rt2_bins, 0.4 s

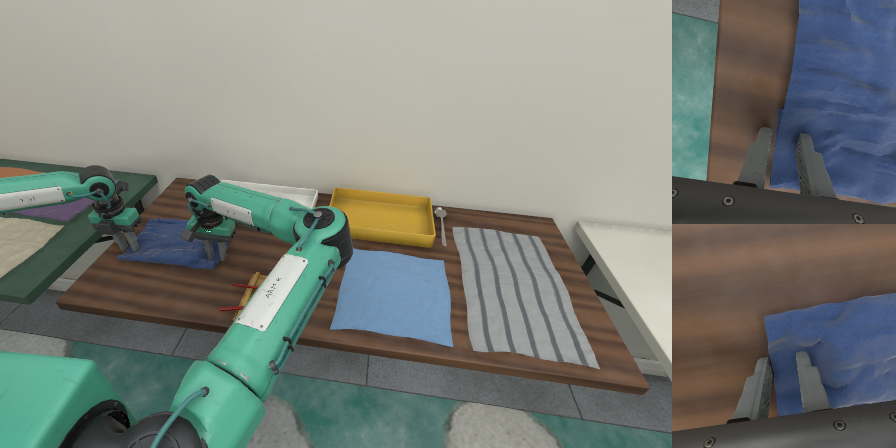R 644 -63 13, 0 4 -100, 2 100 4, 24. L 649 194 13, 0 -5 -100, -2 -100 5, 25. Base. Camera -41 -431 698, 78 4 -62, 8 -100 4

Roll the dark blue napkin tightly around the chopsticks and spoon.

0 128 132 128 128 128 128 223 128 124 128 128 129 128 221 128 128 128
